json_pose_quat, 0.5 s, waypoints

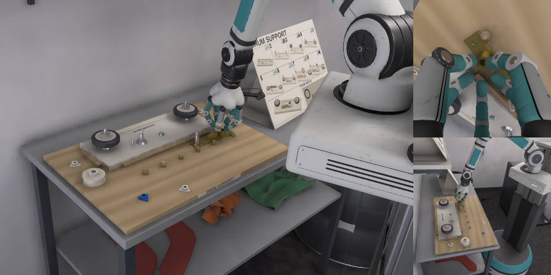R 477 -318 61, 17 -13 -98, 44 90 -5, 29, tips 0 -26 146, 20 -7 146, 12 17 145, -12 17 146, -20 -7 146. Base. Camera 43 900 748, 32 -81 -50, -91 -40 7
{"arm": {"position": [0.477, -0.318, 0.061], "rotation": [0.095, 0.221, 0.970, -0.045], "gripper": 0.029, "thumb": [0.000, -0.026, 0.146], "index": [0.020, -0.007, 0.146], "middle": [0.012, 0.017, 0.145], "ring": [-0.012, 0.017, 0.146], "little": [-0.020, -0.007, 0.146]}, "base": [0.000, 0.000, 0.000]}

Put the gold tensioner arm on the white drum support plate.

{"arm": {"position": [0.474, -0.321, 0.053], "rotation": [0.047, 0.224, 0.973, -0.021], "gripper": 0.028, "thumb": [0.000, -0.023, 0.147], "index": [0.022, -0.008, 0.147], "middle": [0.013, 0.019, 0.146], "ring": [-0.014, 0.019, 0.147], "little": [-0.022, -0.008, 0.147]}}
